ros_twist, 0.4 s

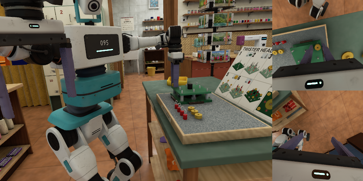R 330 -386 218, 0 0 -100, 0 -100 0, 128. L 353 281 100, 0 0 -100, -60 80 0, 42. Base. Camera 707 -564 333, -56 78 -28, 82 57 -6

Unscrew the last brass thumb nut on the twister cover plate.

right_twist: {linear: {x: 0.000, y: 0.000, z: 0.000}, angular: {x: 0.00, y: 0.00, z: 0.00}}
right_gripper: {position: 0.128}
left_twist: {linear: {x: -0.001, y: 0.000, z: 0.000}, angular: {x: -0.01, y: 0.00, z: -1.17}}
left_gripper: {position: 0.002}
cmd_vel: {linear: {x: 0.000, y: 0.000}, angular: {z: 0.000}}
